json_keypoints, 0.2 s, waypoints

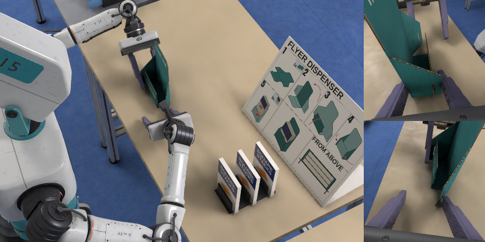R 463 145 21, 1 79 -62, 100 -1 0, 78. L 495 282 22, -1 -79 -62, -100 1 0, 58. Base. Camera 99 -971 1573, 22 55 -80, 92 -39 -1
{"right": {"points": [461.9, 50.7, 95.1, 414.2, 145.9, 21.3, 511.9, 144.6, 21.2]}, "left": {"points": [496.0, 376.3, 95.9, 456.2, 282.2, 21.7, 534.6, 281.7, 21.7]}, "base": [0.0, 0.0, 0.000]}

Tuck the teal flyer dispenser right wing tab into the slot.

{"right": {"points": [455.0, 65.1, 95.1, 406.7, 160.1, 21.5, 504.3, 159.4, 21.2]}, "left": {"points": [496.9, 376.3, 95.1, 458.6, 281.9, 21.3, 533.9, 281.5, 21.2]}, "base": [-0.1, 0.0, 0.000]}
